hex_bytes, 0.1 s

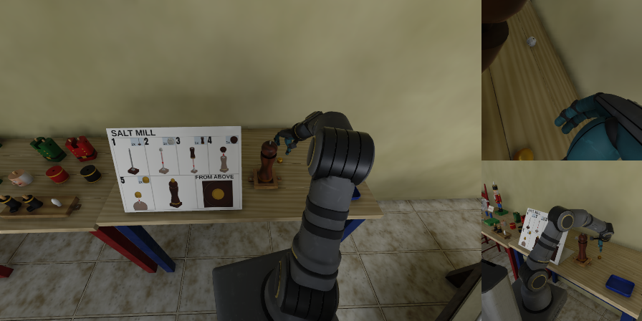R 172 562 578, 0 100 0, -52 0 85, 47, tips 12 10 104, 20 69 105, 6 70 106. Base. Camera 1446, 0 74 67, 100 0 0

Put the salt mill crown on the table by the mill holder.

82A7EA6D580180188B4DE8067F1800800810800800800800800800800
